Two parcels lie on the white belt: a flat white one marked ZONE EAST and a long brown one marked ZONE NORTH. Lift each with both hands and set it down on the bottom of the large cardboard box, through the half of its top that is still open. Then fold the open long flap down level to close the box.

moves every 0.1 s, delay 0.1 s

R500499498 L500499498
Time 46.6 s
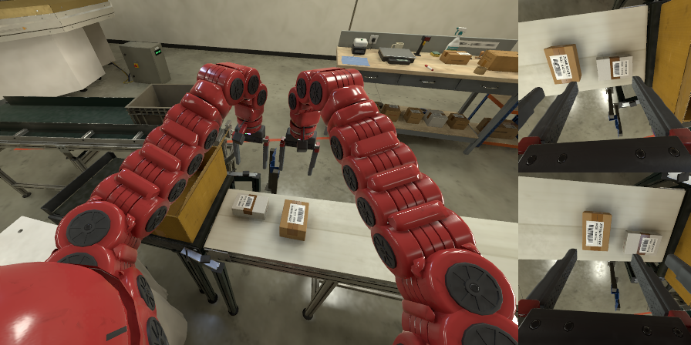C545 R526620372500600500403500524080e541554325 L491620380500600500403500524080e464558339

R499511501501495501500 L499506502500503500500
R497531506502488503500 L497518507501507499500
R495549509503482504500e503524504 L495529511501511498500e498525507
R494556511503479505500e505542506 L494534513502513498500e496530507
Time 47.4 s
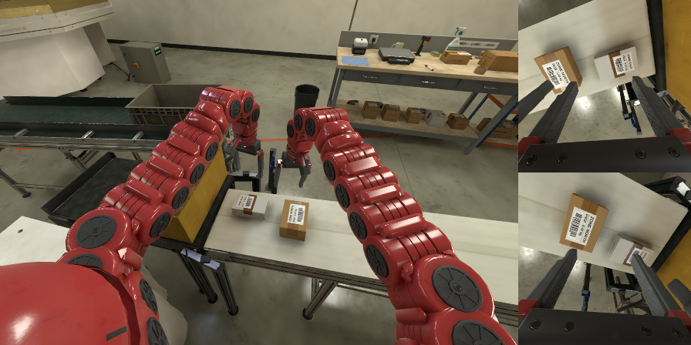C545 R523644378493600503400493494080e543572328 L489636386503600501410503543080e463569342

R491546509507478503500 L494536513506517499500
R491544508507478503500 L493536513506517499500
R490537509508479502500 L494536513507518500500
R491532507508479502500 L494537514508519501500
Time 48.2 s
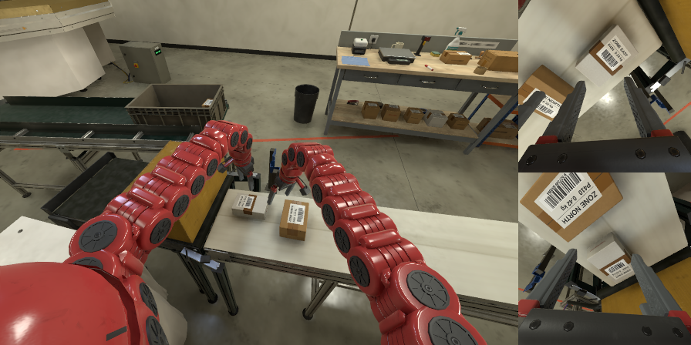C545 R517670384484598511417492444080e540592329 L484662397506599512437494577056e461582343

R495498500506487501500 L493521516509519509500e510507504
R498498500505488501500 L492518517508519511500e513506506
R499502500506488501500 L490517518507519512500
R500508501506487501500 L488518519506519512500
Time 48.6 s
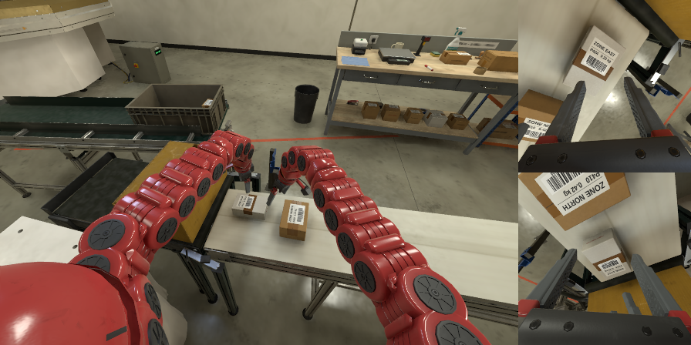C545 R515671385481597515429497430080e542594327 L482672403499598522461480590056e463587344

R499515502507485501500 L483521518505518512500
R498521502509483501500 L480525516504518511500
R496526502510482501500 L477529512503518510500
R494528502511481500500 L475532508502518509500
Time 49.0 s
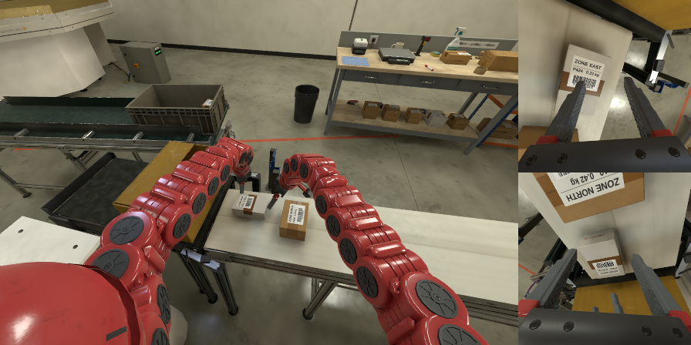C545 R514677387476595520443503418080e543599326 L476681410492596527485472595056e466592347

R492528501512481499500 L474532505503517508500
R490526501513481498500 L473533502504517506500
R489524499513482498500 L472535497504516505500
R487522499513482497500 L472535495504515503500
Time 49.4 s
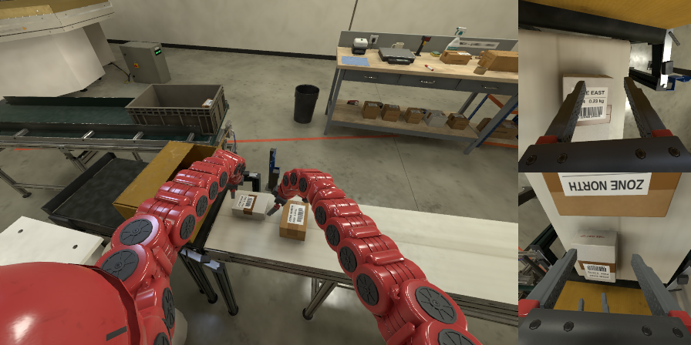C545 R511687387472592527464516408080e544607323 L466693412490594532508469595056e463601348

R490515499511486498500 L478529494503512502500
R494508499 L487516496
hold
hold
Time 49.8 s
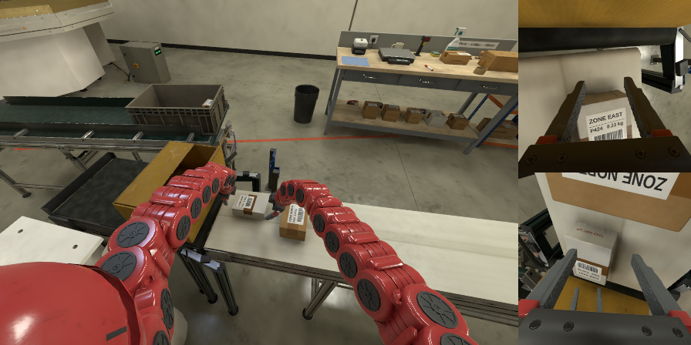C545 R508693388470590532479527406080e544612321 L460702411492593535520467592056e458607347

R501498498501500500500 L501498499501500500500
hold
hold
hold
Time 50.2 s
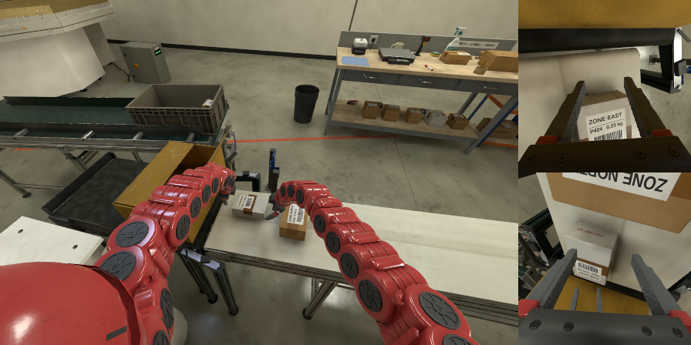C545 R508693388470589533479528406080e543612320 L459702411492593536521466592056e457607347

hold
L501498498
R501498497 L501497498
L501497498
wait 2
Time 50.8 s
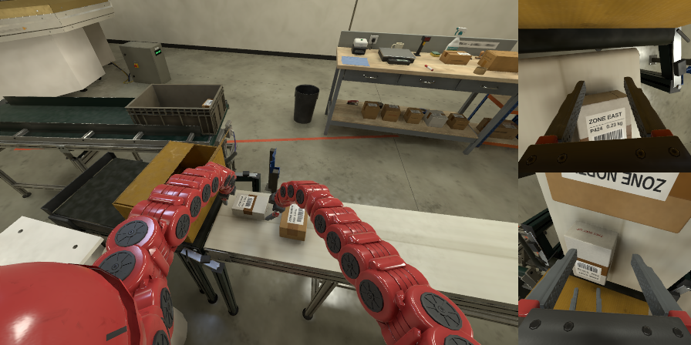C545 R508693387470589533479528406080e544612320 L459702411492593536521466592056e457606348

R501499499500500499500 L501499498
R502506500499501497500 L502503499
R504513500499502494500 L502508499
R505519499498503492500 L501512500
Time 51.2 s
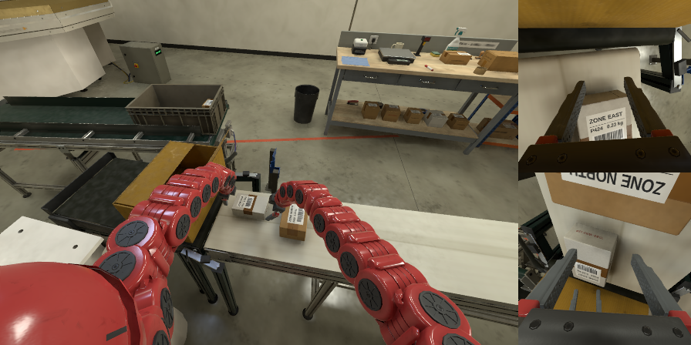C545 R509694387472590533479527406080e543612321 L460703411492593536521466592056e457606348

R506521499498503491500 L500512501
R508521498499503491500 L500512501
R511521497499503491500 L501514498
R517517495 L504511498501501501500
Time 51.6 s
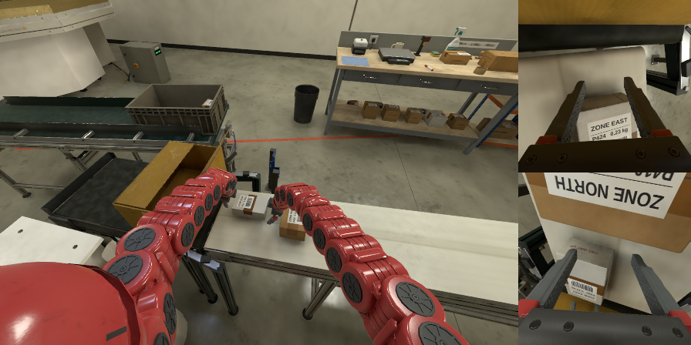C545 R511702387482593531479527406080e537614323 L460708411492593536521467592056e458614346

R524511492 L506510496
R534504489 L510507497501502500500
R542499486 L514503498501502500500
R547496485 L517501496501504500500
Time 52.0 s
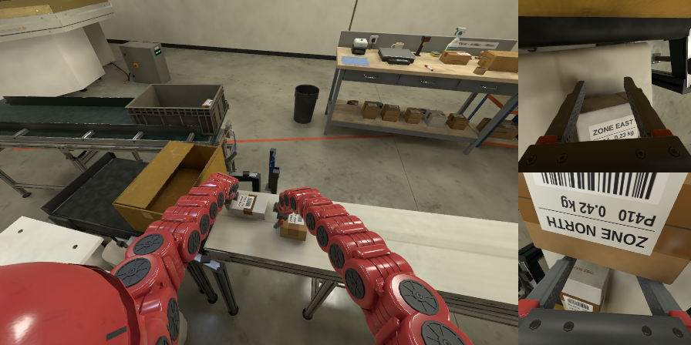C545 R520706385487594531479528406080e540614324 L462712411492593536522466592056e460620344

R550494485 L521499495501505500500
R549495484 L525497494501508500500
R550494485 L530496493501510500500
R549495485 L532496493501511500500
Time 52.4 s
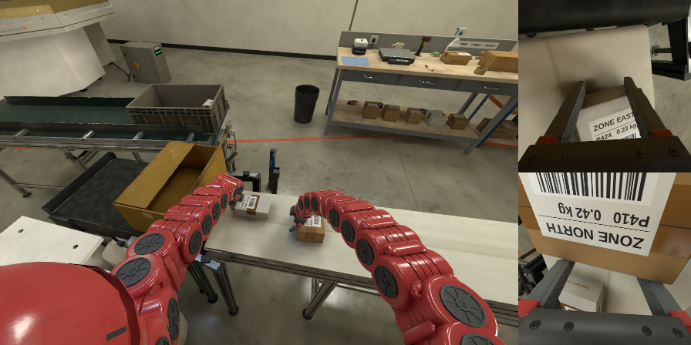C545 R535705381487594531479528406080e553607322 L468712410495593537527466590056e463620344

R548495485 L532495492501512500500e510497497
R548495485 L533495492501512499500e510498497
R548495487500501501500 L532495491501512499500e510498497
R545495492500506501500 L532496488501509499500
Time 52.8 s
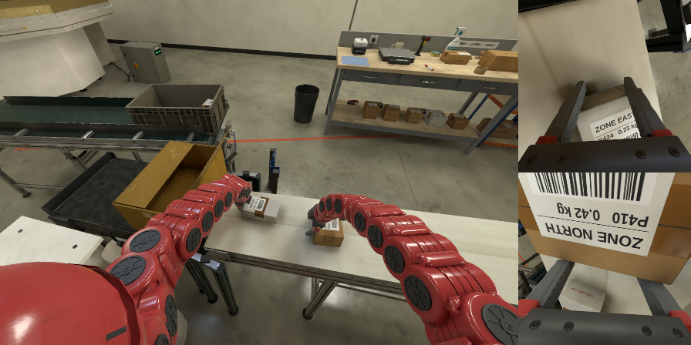C545 R553703375487594531479528406080e565605317 L481711408501592539541464584056e466617343

R541495499501511501500 L529497483
R537496505501517500500 L528497480499503499500
R534496509501520500500 L527496481499502498500
R533496509501522500500 L527497479497503496500
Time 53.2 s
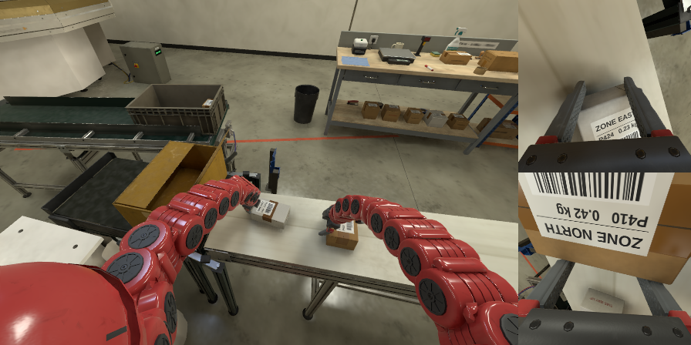C545 R566703375490594533469529409080e574604315 L489710404504592540546463581056e471613343

R532496506502523500500 L527496479497503495500
R533496503502523499500 L528496479496503494500
R532496502502523499500e500494510 L528496479496503493500
R533496499501523499500e503497506 L529496478495504492500
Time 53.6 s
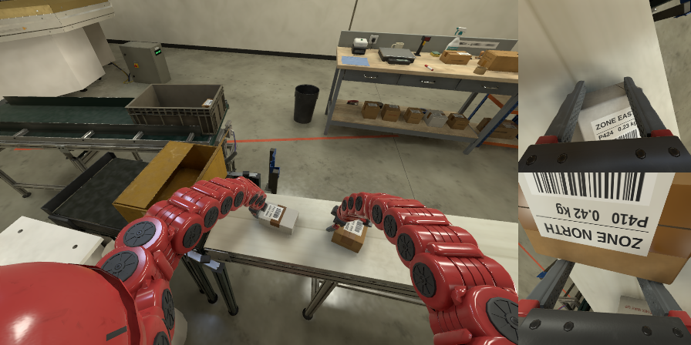C545 R579702378501593536443530424080e575601318 L500709395511593536547464581056e475610341

R534496497502524499500e505498503 L528496479495504491500
R534496495502524499500e506501500 L529496479495504491500
R533495493502523500500e508500499 L528496479495504491500
R532496490502523500500e509502496 L528496478495504491500
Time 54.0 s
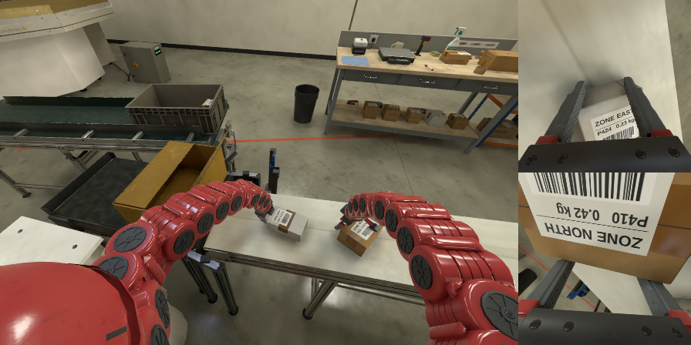C545 R589701377511592537426532440080e576599319 L509708389520593530547464581056e474610338

R532496488502523500500e509504495 L529496478495504491500
R531497486502523499500e509505492 L528496479495504491500
R530497484502523499500e510507489 L528496478495504491500
R528497482502523499500e508504491 L528496478495504490500
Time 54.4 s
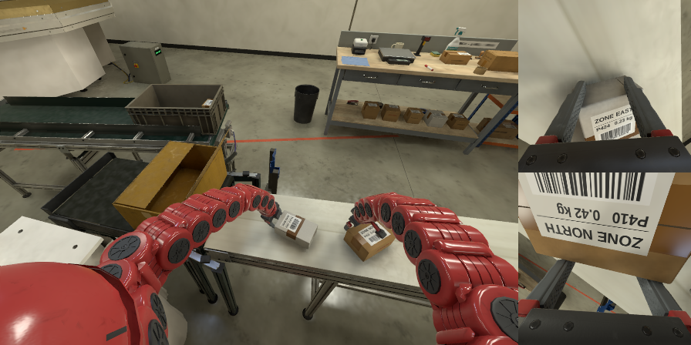C545 R602700373522592533412534467080e579599318 L520708381532592523547464581056e472613335

R528496480502523500500e509502492 L528495479495504490500
R526496478502523500500e509503490 L528496479495505490500
R524496477502523500500e509506489 L528497478495505491500
R522497475502523500500e507503491 L525496480496504492500
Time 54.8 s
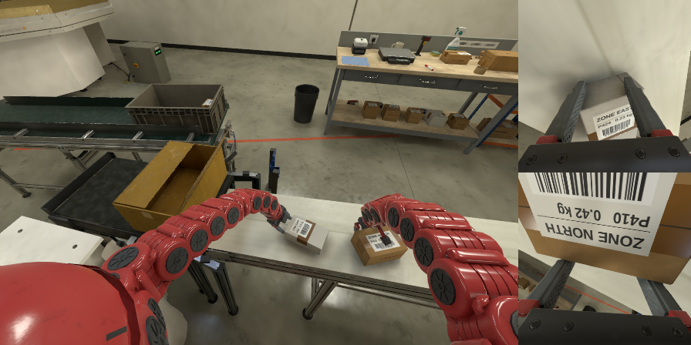C545 R612699366531591528406534493080e582599315 L529706374543589515547464581056e472618331

R521497473502523500500e506501493 L523497481497503494500
R518498473502522499500e504502493 L519497484498501496500
R514498476501519499500e503501494 L515497488
R508498484501512500500
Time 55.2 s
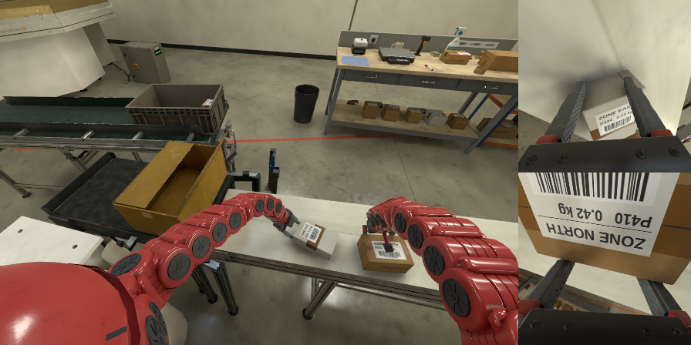C545 R619698358539590520408535520080e584599311 L537706368549586510547464581056e473621329

R503498491500506500500 L503498496
hold
L500499499
R499499499
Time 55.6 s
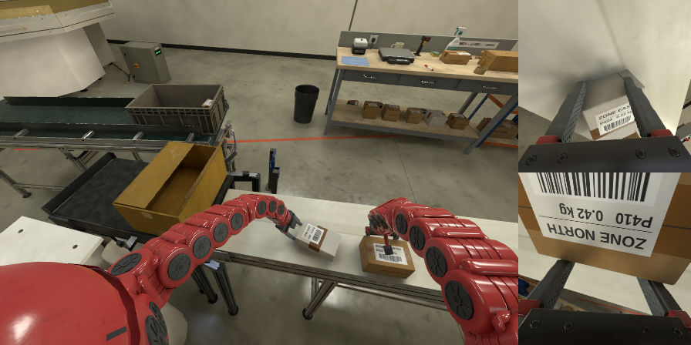C545 R620698355540590517410535527080e584598311 L539706367550586510547464581056e474621328

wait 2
R499494499e501498500 L500494499e501501499
R499487499e501491500 L499487499e500494499
R499477499e501481500 L499477499e500484500
R499470499e500474501 L499470499e500475501
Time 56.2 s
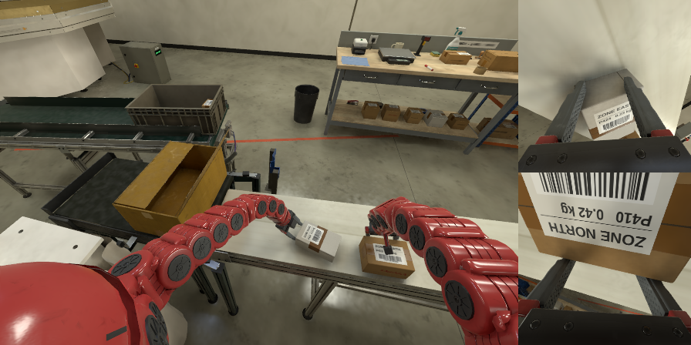C545 R620698355540590517410535527080e584598310 L539705367550586510546464581056e474621328

R499469499e500473501 L500468499e501474501
R499472500e501476501 L500471499e501476501
R499473500e501477501 L500474499e501478501
R500475500e501479501 L500476499e502479501
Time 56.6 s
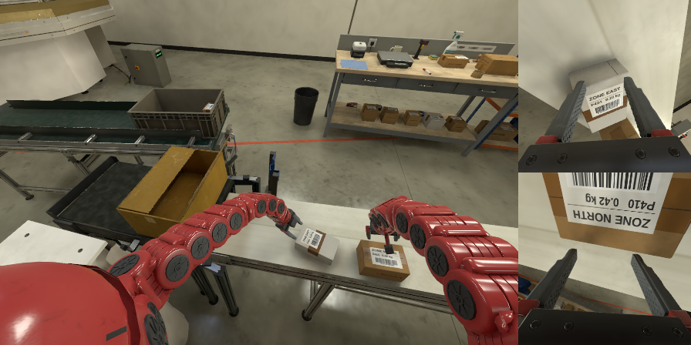C545 R620696355540590517410535527080e584597311 L539704367550586510546464581056e474620328

R499476499e501479500 L500476499e501480501
R499477499e502481500 L499476499e501481501
R499477499e502482500 L499478499e501481501
R500482499e503487499 L499483499e503485500
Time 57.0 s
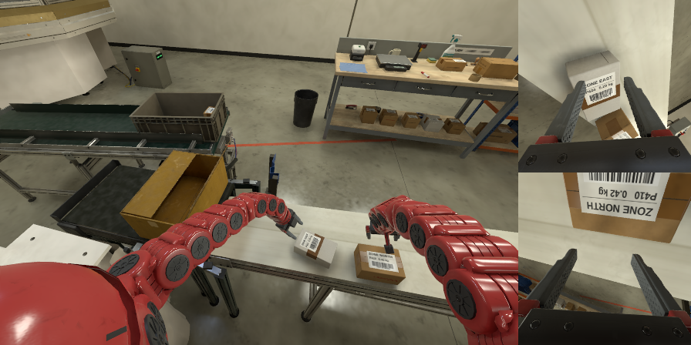C545 R620696355540590517410535527080e583595311 L539704367550586510546464581056e474619328

Le503493501
hold
hold
hold
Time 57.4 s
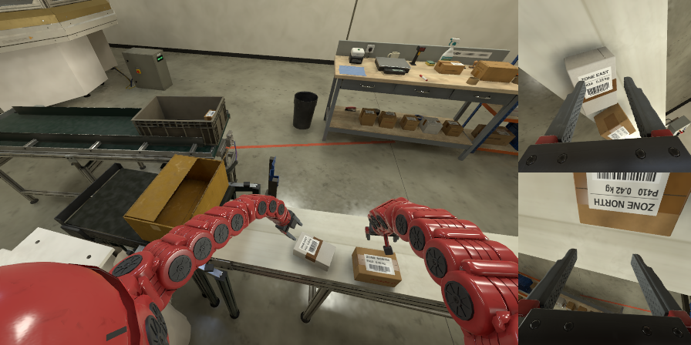C545 R620698355540590517410535527080e584599311 L539706367550586510547464581056e475622328

R499497499
hold
L493498502498500501500
L476500512494499504500
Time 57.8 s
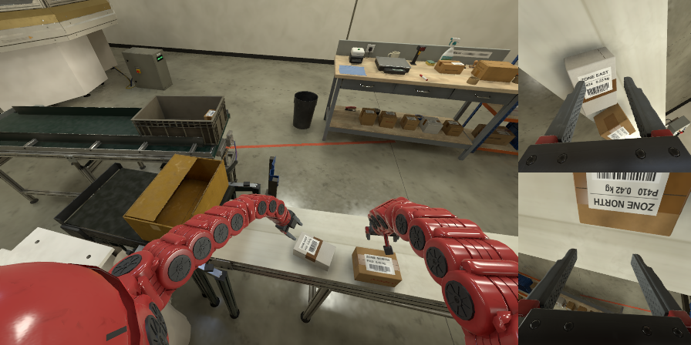C545 R620698355540590517410535527080e584598311 L539706367550586510547464581056e474621328

L458499522489498508500
L446494526487498510500
L442486524487498510496
L443476519488498509500
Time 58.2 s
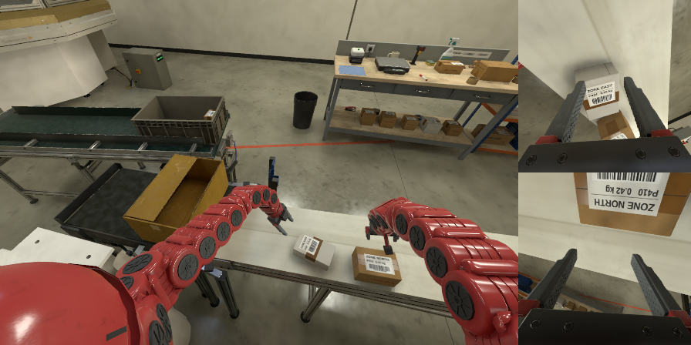C545 R620698355540590517410535527080e584598311 L527706373543590502547476585056e473624333

L445468515490497508500
L447462509491497506500
L448459504492497505500
R499499499 L450457499492498503500e469469513
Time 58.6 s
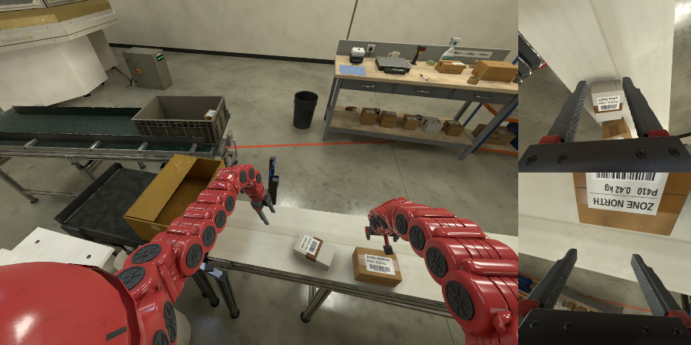C545 R620698355540590517410535527080e584598310 L507696380534594492546491589052e466617341

L451457496493498503500e465460513
L451457494493498502500e460448513
R499498499 L449457492494497502500e458448509
L448457490494496501500e459452504
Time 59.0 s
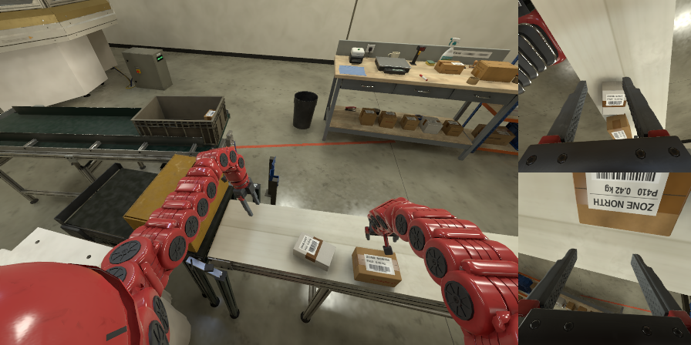C545 R620699355540590517410535527080e584599310 L491682380532594486543499590052e454606343

L448457490495496501500e461455501
Re500501501 L448459489496496500500e461462497
L447461489497496500500
L445465487497496500500
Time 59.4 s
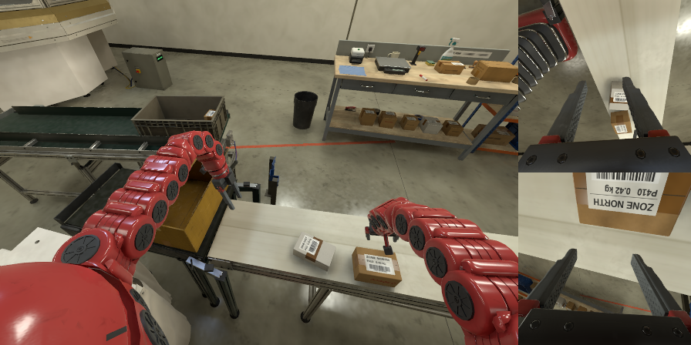C545 R620698355540590517410535527080e584598311 L473667378531593483538504593052e439589343

L444469486497496500500
L441475486498495500500
L439480486498495501500
Re501503500 L437489487499495502500e463491488
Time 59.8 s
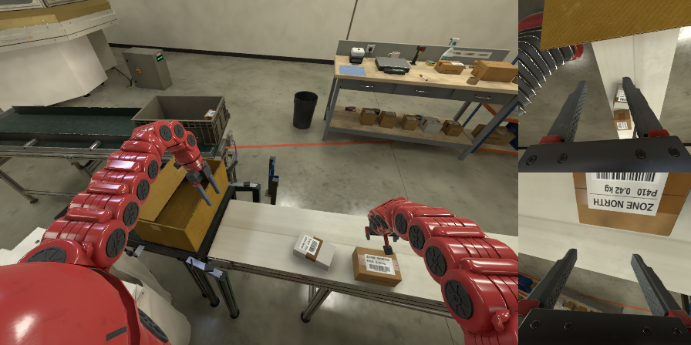C545 R621698355540590517410535527080e584598311 L453657374532593483533506594052e424582337

L438498487500496503500e467494489
Re502504499 L439510488501496504500e470498488
L442521489502496505500e473503488
L447533490503497507500e480511489
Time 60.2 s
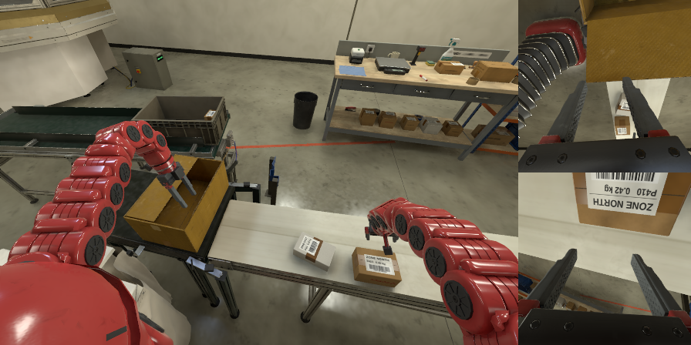C545 R621699355540590517410535527080e585599311 L431656370531594485527507596052e411581332

Re500500501 L454542493505498508500e486518491
L462551494505500510500e494523494
L468554497506500511500e500522499
L476558497506501511500
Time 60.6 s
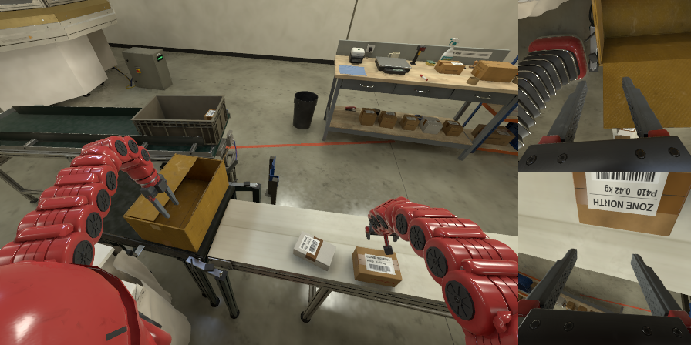C545 R621698355540590517410535527080e584598311 L414669368523597490523505597052e405586328

L482560498506501511500
L487561499507502512500
L492559500506502511500
L497552499505502508500
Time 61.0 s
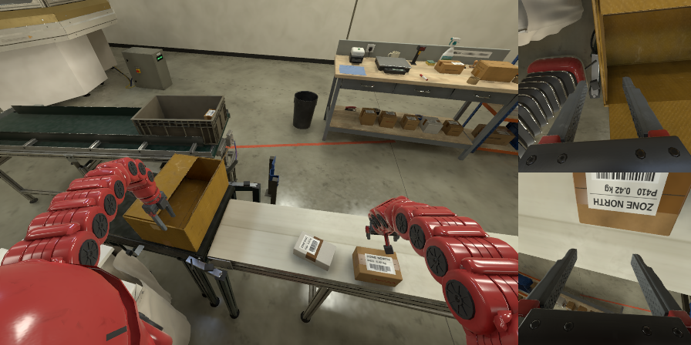C545 R621697355540590517410535527080e584597311 L406690367511599495524502597052e406594329

L501541500
L501527499
L502517499
hold
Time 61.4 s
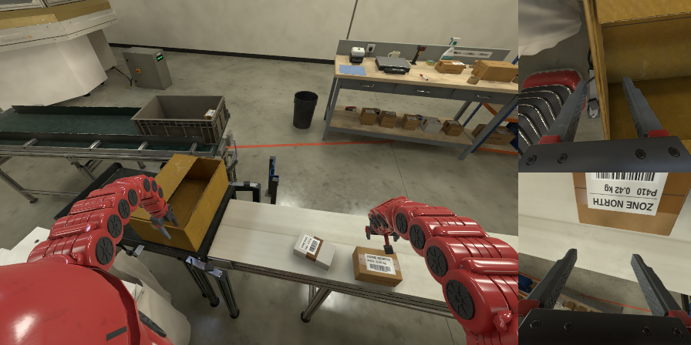C545 R621697355540590517410535527080e584597311 L405706367505600498526500597052e408605330

hold
hold
hold
L501499499500500500460
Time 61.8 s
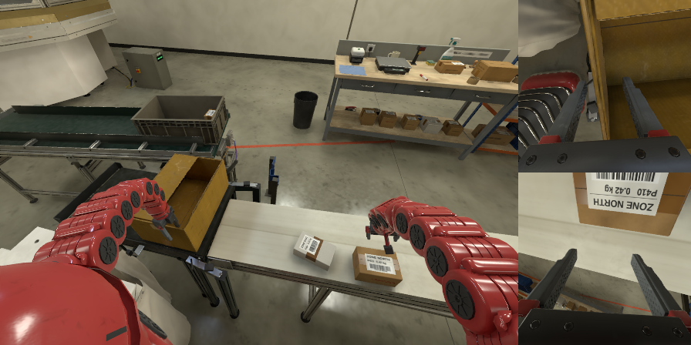C545 R621697355540590517410535527080e584597311 L405708367504600499526500597052e409606331

L501499499500500500460
L501499499500500500460
L500499499500500500460
L500499499500500500464
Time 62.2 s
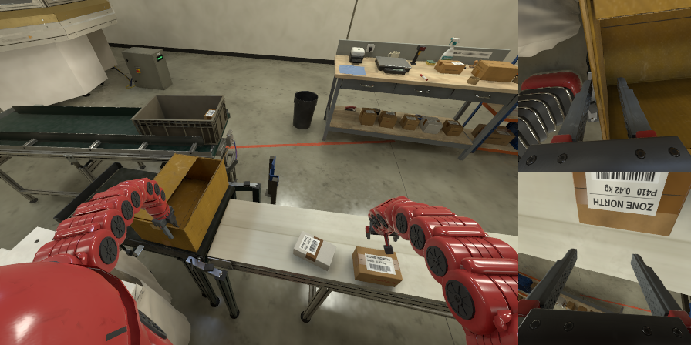C545 R621697355540590517410535527080e584597311 L405709367504600499526500597029e409606331

hold
hold
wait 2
L509497498500497500500
L518496495500493500500
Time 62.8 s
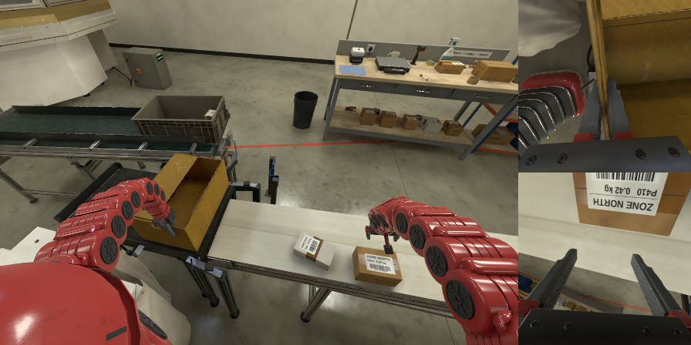C545 R621697355540590517410535527080e584597311 L405709367504600499525500597007e409607331

L525495493500490500500
L526494492500489500500
L527493493500489500500
L529493493500488500500
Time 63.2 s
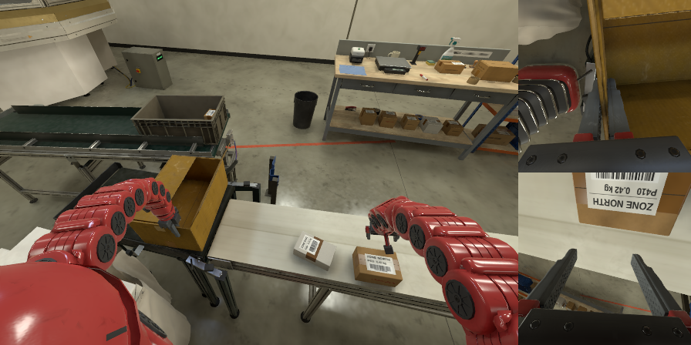C545 R621697355540590517410535527080e584597311 L411708365505600499517500599007e413603331

L534494493500486500500
L539495493501485500500
L543495492500484500500
L546495493501484500500
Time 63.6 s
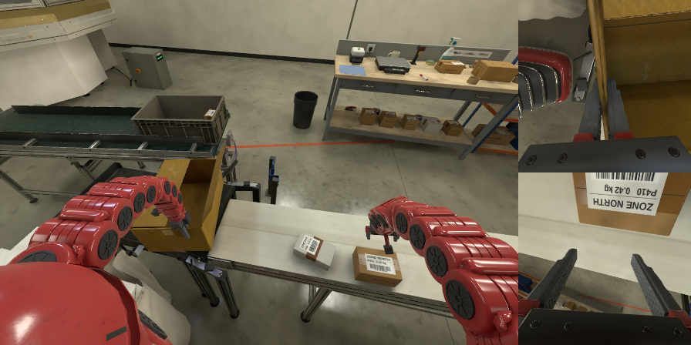C545 R621697355540590517410535527080e584597311 L423707363504600498498502600007e422598333

L546496493500483500500
L545495494500483500500
L547495497501483500500
L547494498500483500500
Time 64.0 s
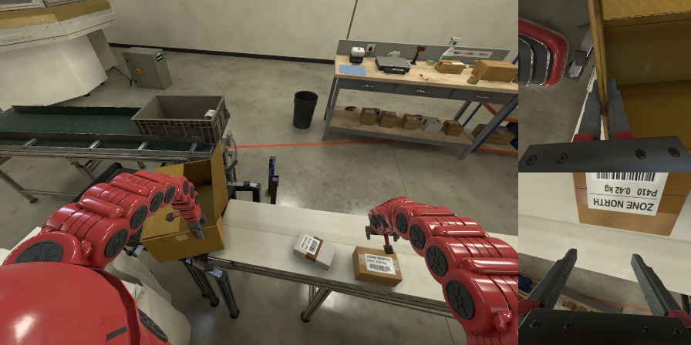C545 R621697355540590517410535527080e584597311 L439706361505600498476503597007e435596334

L546494499500484500500
L547494500500483500500
L547495501500483500500
L546494501500483501500
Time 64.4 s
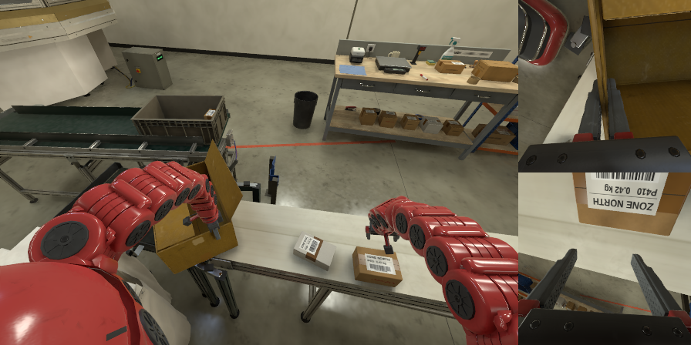C545 R620697355540590517410535527080e584597311 L456705361505600498455504589007e451593336

L545495502500484501500
L544495504501484501500
L542495505501484501500e529501505
L541495506501483501500e525503504
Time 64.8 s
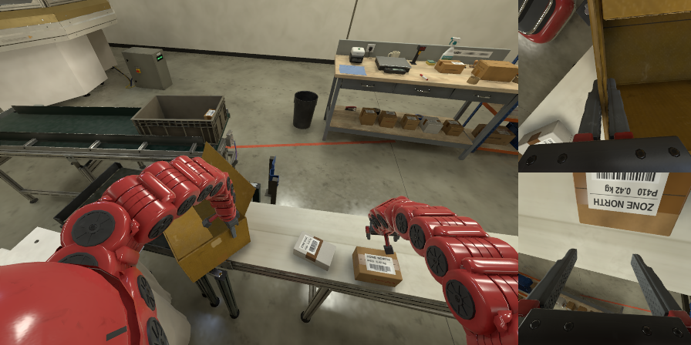C545 R620697355540590517410535527080e584597311 L472703362506600498437505577007e465591338

L540495508501483501500e522505505
R499499499 L540495510502482501500e523507504
L537494512501482501500e520508505
L535495511501482501500e518510504
